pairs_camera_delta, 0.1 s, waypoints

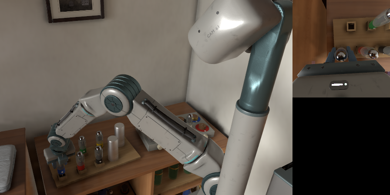R -363 278 1166, -22 64 73, 84 -25 48, 35. Base. Camera 921, 3 -87 -50

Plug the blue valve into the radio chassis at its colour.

position x=+11 y=-62 z=-28 rotation rx=-0.3 ry=-0.7 rz=-0.4 grip=-10 | base forward=+0 left=+0 turn_left=+0.0
